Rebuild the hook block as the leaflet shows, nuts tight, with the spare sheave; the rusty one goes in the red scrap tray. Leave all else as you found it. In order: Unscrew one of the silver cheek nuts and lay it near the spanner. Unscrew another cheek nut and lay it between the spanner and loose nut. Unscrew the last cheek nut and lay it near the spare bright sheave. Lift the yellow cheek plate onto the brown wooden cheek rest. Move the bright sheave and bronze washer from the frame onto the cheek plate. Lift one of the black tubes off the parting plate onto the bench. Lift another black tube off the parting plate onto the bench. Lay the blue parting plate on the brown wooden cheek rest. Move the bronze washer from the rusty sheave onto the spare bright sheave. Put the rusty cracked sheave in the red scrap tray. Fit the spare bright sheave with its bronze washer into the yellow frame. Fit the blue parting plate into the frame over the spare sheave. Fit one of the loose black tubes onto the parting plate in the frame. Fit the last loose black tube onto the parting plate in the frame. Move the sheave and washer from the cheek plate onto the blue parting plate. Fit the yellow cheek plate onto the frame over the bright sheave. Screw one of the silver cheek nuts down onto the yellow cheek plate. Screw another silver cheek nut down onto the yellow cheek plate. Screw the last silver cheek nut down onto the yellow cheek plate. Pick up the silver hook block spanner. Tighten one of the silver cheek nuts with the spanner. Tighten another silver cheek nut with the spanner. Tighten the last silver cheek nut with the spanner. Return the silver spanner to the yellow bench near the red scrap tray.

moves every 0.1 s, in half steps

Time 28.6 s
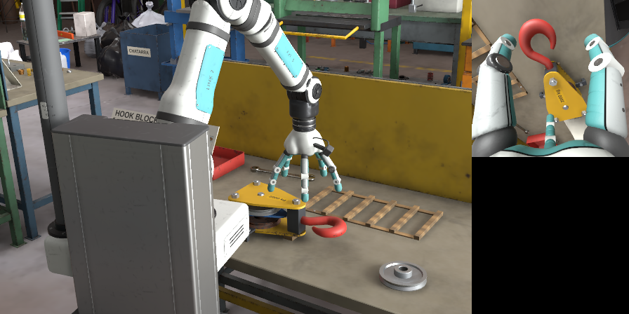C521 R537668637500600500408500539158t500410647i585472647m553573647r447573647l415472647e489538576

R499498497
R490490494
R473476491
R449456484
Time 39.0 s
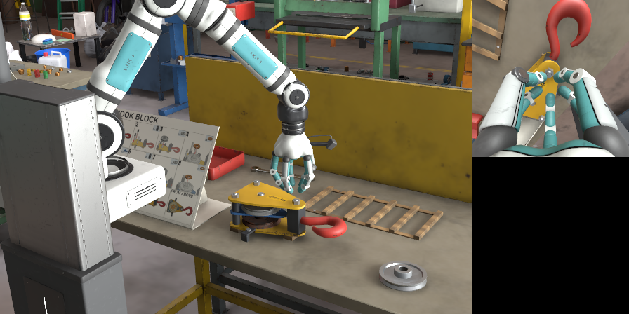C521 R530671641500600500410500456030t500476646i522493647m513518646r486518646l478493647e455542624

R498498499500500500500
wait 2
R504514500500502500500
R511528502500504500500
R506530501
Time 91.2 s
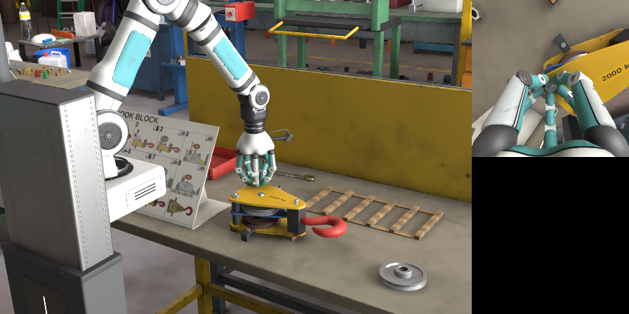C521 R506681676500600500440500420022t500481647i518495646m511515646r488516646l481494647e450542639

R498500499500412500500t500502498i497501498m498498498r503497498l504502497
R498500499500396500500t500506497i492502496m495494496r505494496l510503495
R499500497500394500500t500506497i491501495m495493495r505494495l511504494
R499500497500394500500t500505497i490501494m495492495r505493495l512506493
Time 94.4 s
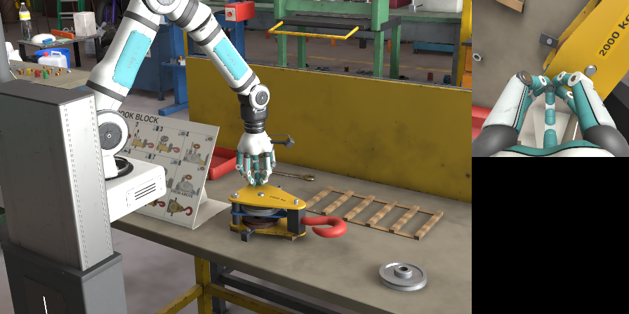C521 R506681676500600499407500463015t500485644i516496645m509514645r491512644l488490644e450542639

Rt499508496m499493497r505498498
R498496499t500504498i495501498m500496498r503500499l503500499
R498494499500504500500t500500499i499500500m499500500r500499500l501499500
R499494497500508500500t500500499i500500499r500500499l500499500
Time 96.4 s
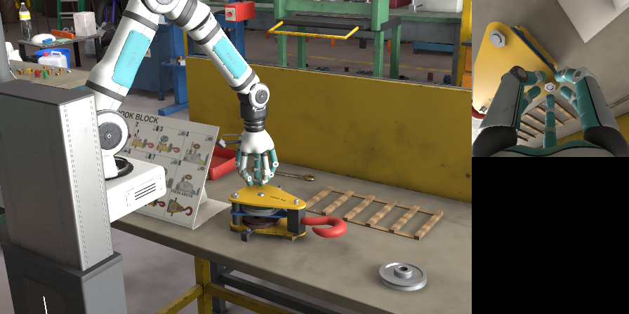C521 R506680676500600500574500567037t500474647i525492646m515522647r484521647l475491647e449542639

R499500497500606500500
R498500499501606498500
R498498499501604498500
R499498497500604500500
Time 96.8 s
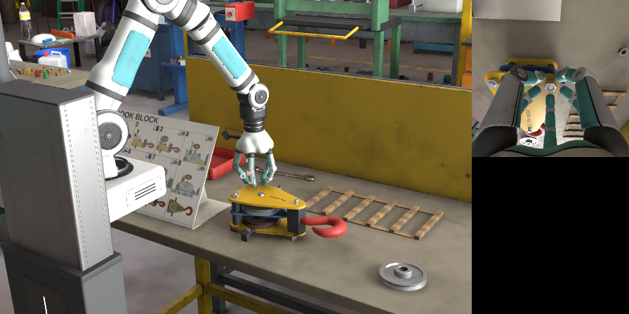C521 R506680676500600500600500495037t500474647i525492646m515522647r484521647l475491647e449542639

R501498498500606500500
R501498498500606500500
R498498499500606500500
R498500499501606498500
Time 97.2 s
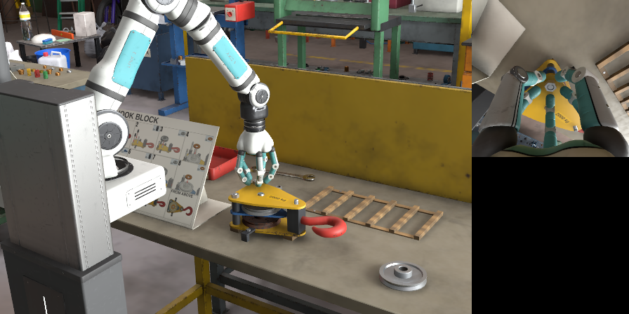C521 R506680676500600499567500425037t500474647i525492646m515522647r484521647l475491647e449542639

R499500497501604498500
R499498497500604500500
R499498497500606500500
R498498499501606498500
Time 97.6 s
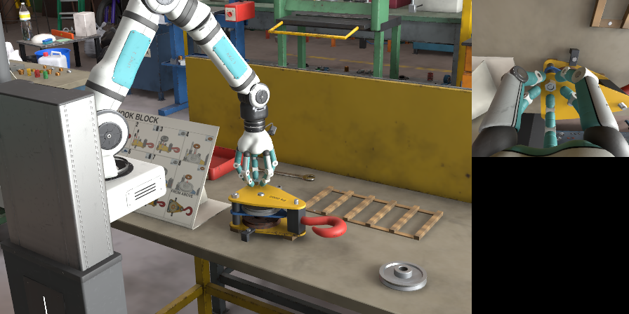C521 R506680676500600499495499400037t500474647i525492646m515522647r484521647l475491647e449542639

R498498499501606498500
R498498499500606500500
R501500498500592500500
R501500498500552500500
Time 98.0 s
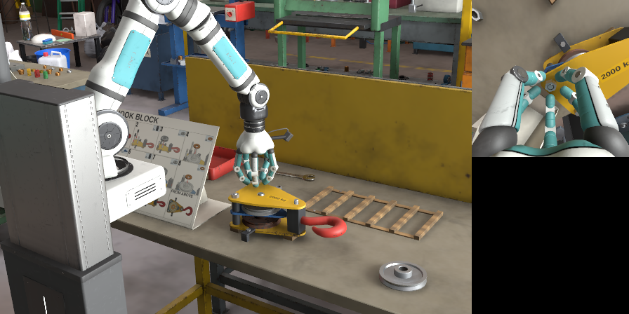C521 R506680676500600500432500427037t500474647i525492646m515522647r484521647l475491647e449542639

hold
R498498499500502500500
hold
hold
R499500497500498500500t500503500i498500500m498498500r502498500l502501500
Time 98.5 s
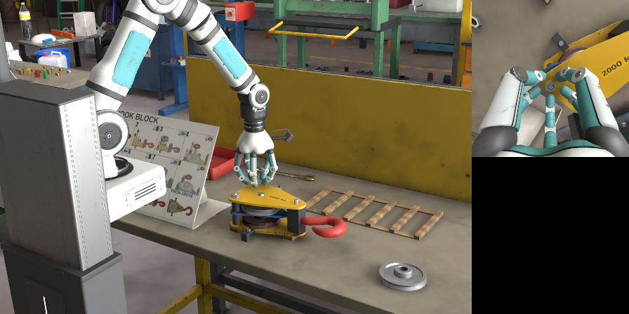C521 R506680677500600499430500429037t500474647i525492646m515522647r484521647l475491647e449542639

R499502497500494500500t500505500i495501500m497495500r504495500l505502500
R499502497500490500500t500505500i492502500r506493500l509503500
R499502497500478500500t500505500i496501500m497495500r503496500l505502500
R498500499500446500500t500505500i495502500m496495500r503495500l505502500
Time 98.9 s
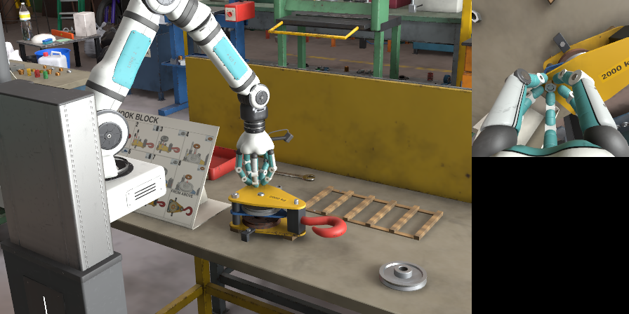C521 R506681676500600499436499423025t500479647i519494647m513517647r489516647l482494647e450542639

R498498499500414500500t500502499i498501499m498498499r502497499l502501499
R499498497502398501500t500506497i491503496m495493496r506492496l509503496
R499500497502394501500t500510495i485504492m492488492r509488492l515505492
R500498500500394500500t500511494i482505490m490485490r510486490l517506490
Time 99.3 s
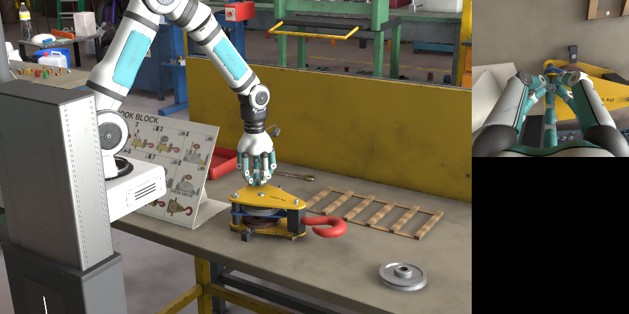C521 R506681676500600500501500400015t500484645i517495646m509513646r491512646l486495645e450542639

R500498500500394500500i482505490m491487491l515505491
R500498500500394500500
R500496500500394500500m493486491r510488490
R498498499500394500500i483504490
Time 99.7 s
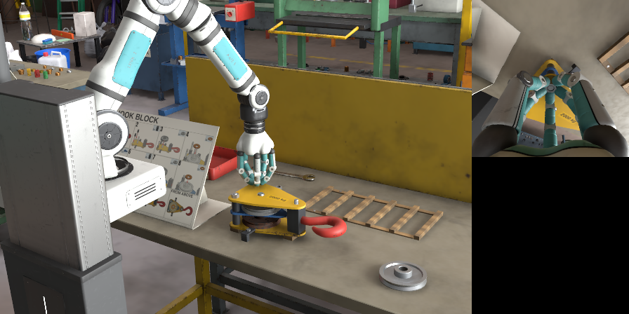C521 R506681676500600499564499424014t500485645i516496646m508514645r491511645l487496645e450542639

R498498499502394501500
R498496499502396501500
R498496499500396500500
R497498501500394500500
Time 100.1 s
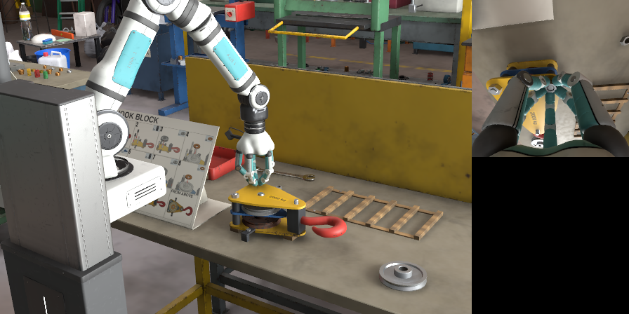C521 R506681676500600500600500501014t500485645i517496646m508513645r491511645l487496645e449542639

R497498501500394500500
R497496501500394500500
R497496501500394500500
R497498501499394502500m494486491r511489491
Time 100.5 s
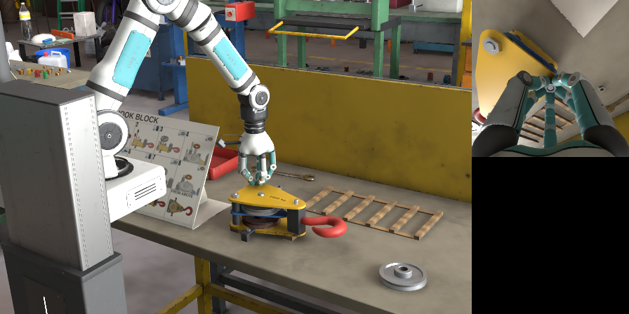C521 R506681676500600500570500572014t500485645i516496646m508513645r491511645l486496645e449542639

R497498498500394500500
R497496498500394500500
R497496498500396500500
R497498498500396500500
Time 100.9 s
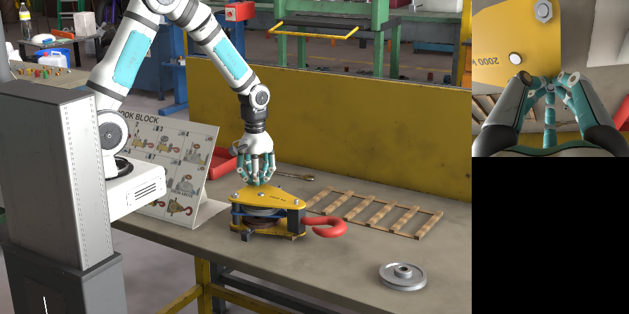C521 R506681676500600500499500600014t500484645i516496646m508513645r491511645l486496645e449542639

R497498498500394500500
R497496498500394500500
R497498498500394500500
R497498498500394500500
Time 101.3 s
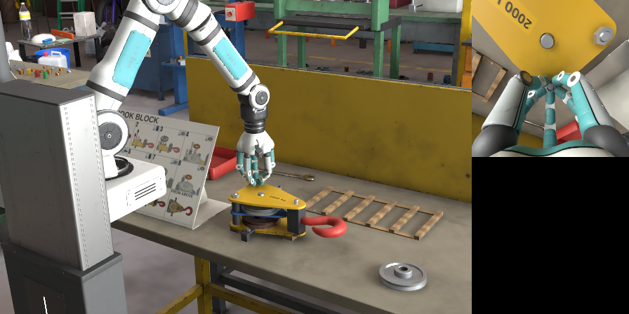C521 R506681677500600500428500570014t500484645i516496646m508513645r491511645l487496645e449542639

R497496498500394500500
R498498496500396500500
R498498496500396500500
R499496497500394500500
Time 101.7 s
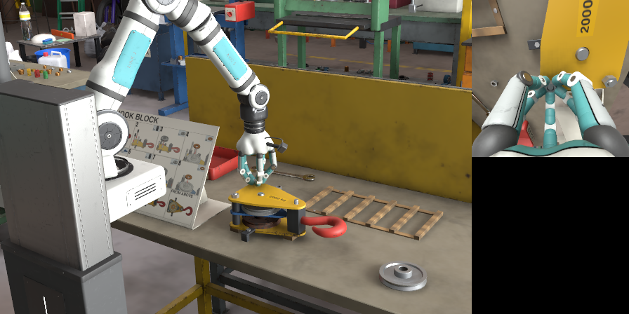C521 R506681677500600500400500499014t500484645i517496646m508513645r491511645l487496645e449542639

R499498497500420500500
R499498497500464500500
Ri482504490m495486492
Rt500506497i487503493m498490495r508494495l509503495
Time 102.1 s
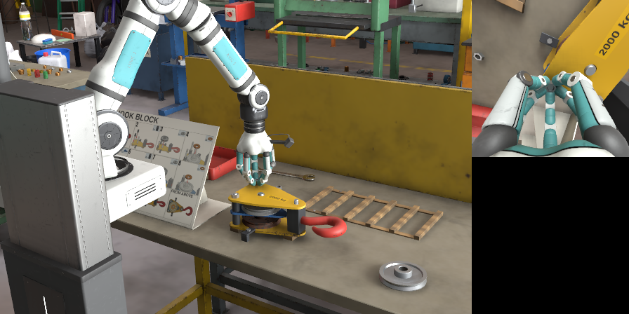C521 R506681676500600500407500464014t500484645i517496646m509513645r492511645l487496645e449542639

Ri488503493m497491495r507494495
R499496497t500503499i494502497m499496498r503497498l504501498
R499496497500502500500t500501500i499500500m499500500r500499500l501500500
R499494497500508500500t500500499i500500499r499500500l499500500
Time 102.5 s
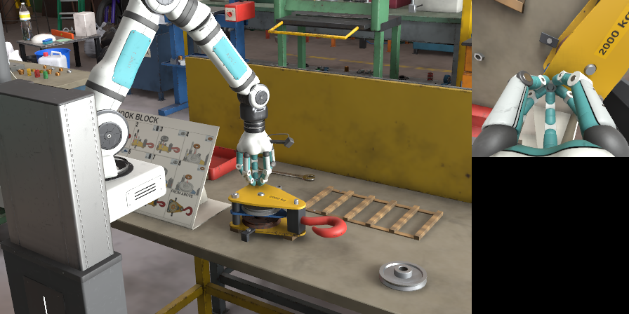C521 R506681676500600500407500464016t500483646i517495646m509513646r491512646l486496646e449542639

R499494497500516500500t500500499i500500499m500500499
R499496497500540500500t500499499i500500499m500501499r500501499l500500499
R499496497500576500500t500499499i501500500m501501499r499501499l499499499
R499498497500598500500t500495499i505499500m504505500r496505499l495497499
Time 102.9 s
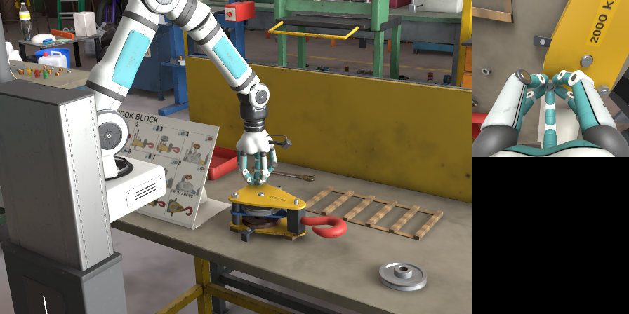C521 R506680676500600500400500495019t500481645i518495646m509514645r490513645l484496646e449542638

R499498497500604500500t500492500i507498500m505506501r494507500l491496500
R500500500500606500500t500493501r495507501l490496500
R500498500500606500500i504498501m503504502r497505502l494498502
R500498500500606500500t500499501m502502501
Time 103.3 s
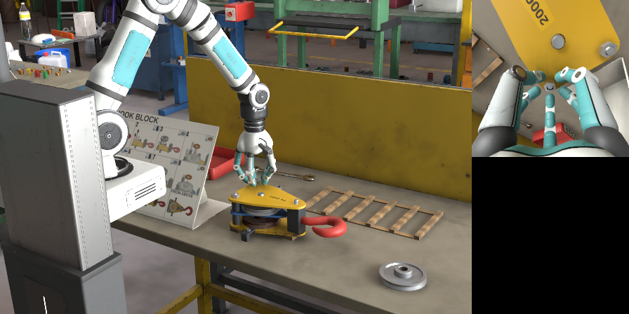C521 R506680676500600500426500567035t500474646i524493646m514520646r485520646l474492646e449542638

R499498497500606500500l500500501
R499500497500606500500
R499500497500604500500
R498498499500604500500
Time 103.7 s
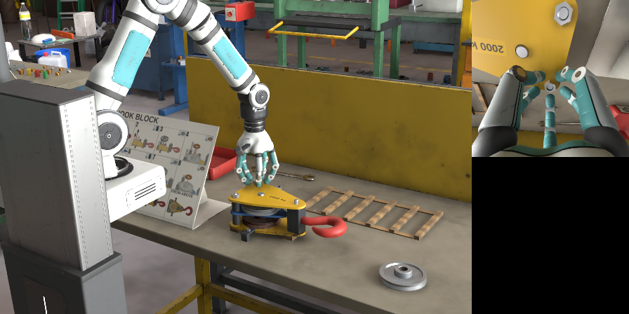C521 R506680676500600500495500600037t500473646i525492647m515521647r485521647l474491647e449542638

R498498499500606500500
R498498499500606500500
R501500498500606500500
R501498498500606500500
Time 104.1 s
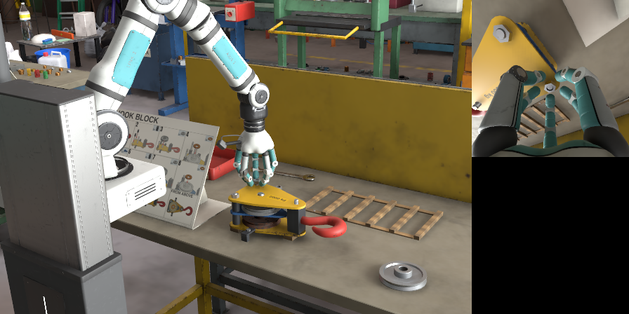C521 R506680676500600500567500574037t500473646i525492647m515521647r485521647l474491647e449542639

R499498497500604500500
R498498499500604500500
R498500499500606500500
R499500497501606498500
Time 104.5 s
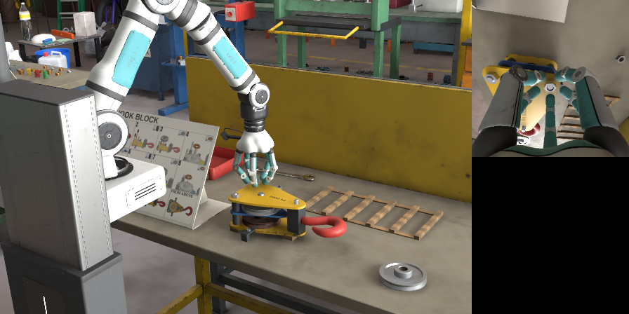C521 R506680677500600500600500505037t500473646i525492647m515521647r485521647l474491647e449542639

R499498497501606498500
R499498497500606500500
R500498500500606500500
R500498500500604500500
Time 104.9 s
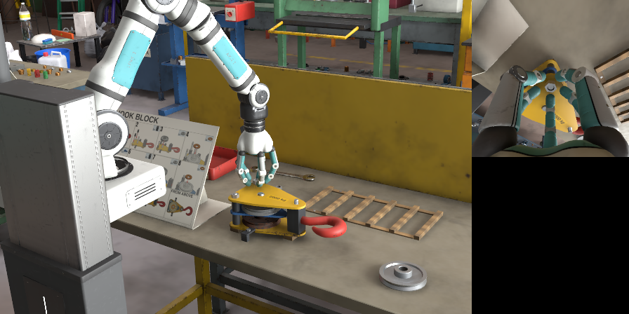C521 R506680676500600500574500432037t500473646i525492647m515521647r485521647l474491647e449542639

R499498497500604500500
R499498497501606498500
R499500497501606498500
R498500499500606500500
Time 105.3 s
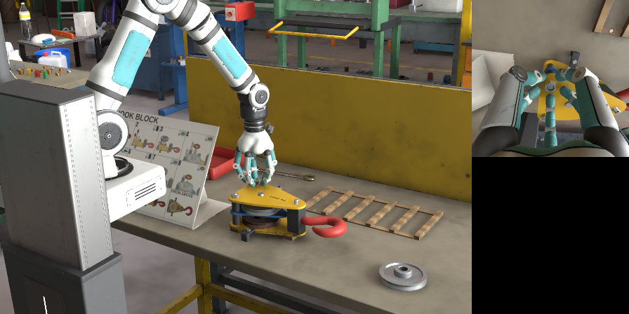C521 R506680676500600500504500400037t500473646i525492647m515521647r485521647l474491647e449542639

R498498499500606500500
R498498499500604500500
R499498497500592500500
R499498497500554500500
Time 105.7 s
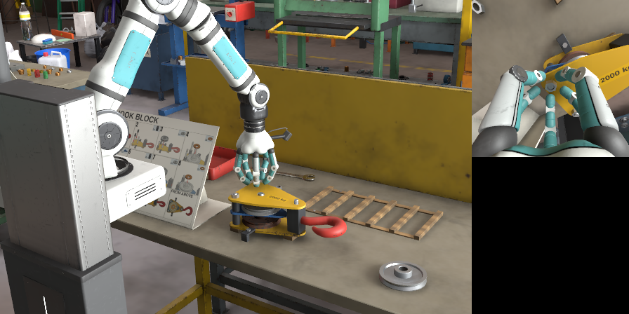C521 R506680676500600500435500424037t500473646i525492647m515521647r485521647l474491647e449542639

hold
hold
R498500499500498500500i499500500m500499500l501500500
R501502498500494500500t500503500i496501500m498497500r502497500l504502500
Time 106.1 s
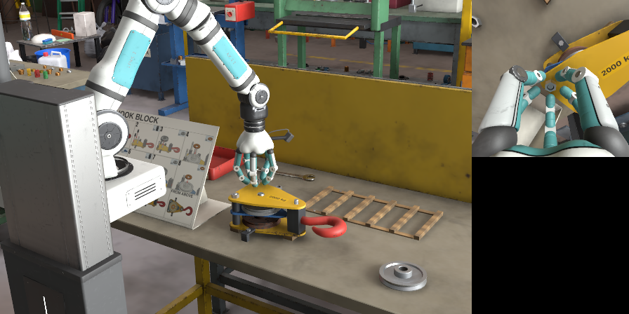C521 R506680676500600500430500429037t500473646i525492647m515521647r485521647l474491647e449542639

R501502498500488500500t500507500i493502500m497496500r505494500l508503500
R499500497500478500500t500510500i495501500m497496500r503496500
R498498499500446500500t500504501i495502500m497496500r503496500l506502500
R498498499500414500500t500504500i495502500m497496500r503496500l505501500
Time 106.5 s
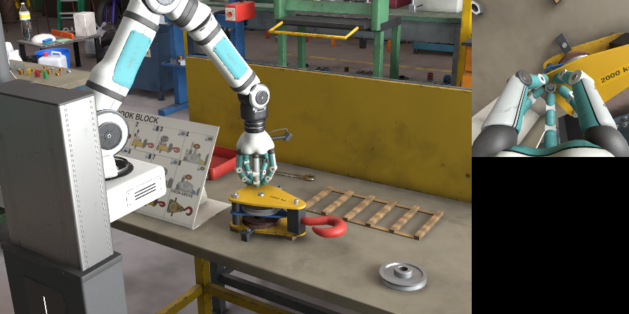C521 R506681676500600499447499415024t500482647i519494647m512517647r488517647l481494647e449542639

R499498497500398500500t500501499i498501499m499498499r501498499l502501499
R499498497502394501500t500507497i492502496m495494496r505493496l508503496
R499498497502394501500t500510495i486504492m492489492r508489492l514504492
R498498499500394500500t500512494i483505490m490486490r510486490l517505490
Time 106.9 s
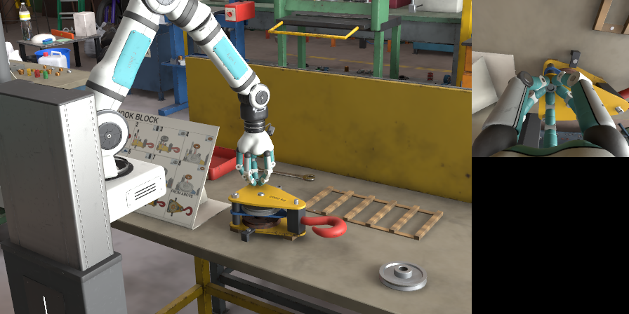C521 R506681676500600500521500402016t500485646i516495646m510514646r490513645l486495646e449542639

R498498499500394500500m491486490r510488491
R498496499500396500500l514505491
R501496498500396500500m491485490
R500496500500394500500i485505491l514505491
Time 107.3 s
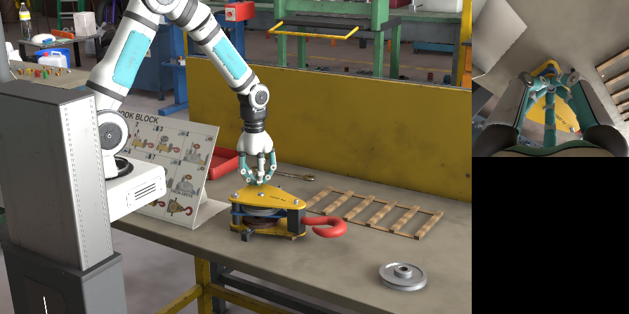C521 R506681676500600499584500445015t500486645i515495645m509514645r491512645l487496645e449542639

R500496500500394500500m492485491
R500496500500394500500
R500496500500394500500
R498496499500394500500
